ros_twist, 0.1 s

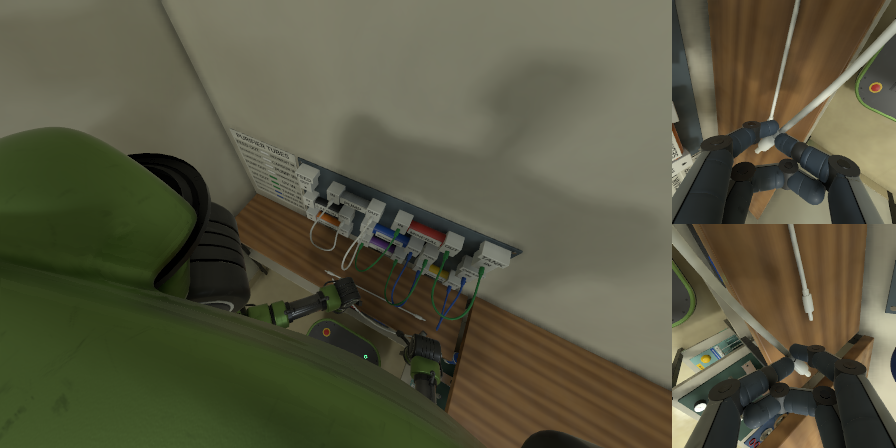R 279 -238 812, 52 -26 -81, 80 -20 57, 0, tips 0 2 137, 12 14 146, -12 -22 98. L 290 136 846, 46 30 -84, -83 -19 -52, 0, tips 0 -1 138, 12 -14 146, -12 22 98. Base. Camera 88 32 1795, 43 24 -87, 49 -87 0

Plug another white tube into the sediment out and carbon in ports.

right_twist: {linear: {x: 0.004, y: 0.200, z: 0.008}, angular: {x: 0.06, y: 0.03, z: 0.66}}
right_gripper: {position: 0.000}
right_thumb: {thumb_x: 0.000, thumb_y: 0.000, thumb_z: 0.000}
right_index: {index_x: 0.000, index_y: 0.000, index_z: 0.000}
right_middle: {middle_x: 0.000, middle_y: 0.000, middle_z: 0.000}
left_twist: {linear: {x: -0.017, y: 0.143, z: 0.050}, angular: {x: 0.05, y: 0.25, z: -0.69}}
left_gripper: {position: 0.000}
left_thumb: {thumb_x: 0.000, thumb_y: 0.000, thumb_z: 0.000}
left_index: {index_x: 0.000, index_y: 0.000, index_z: 0.000}
left_middle: {middle_x: 0.000, middle_y: 0.000, middle_z: 0.000}
cmd_vel: {linear: {x: 0.000, y: 0.000}, angular: {z: 0.00}}
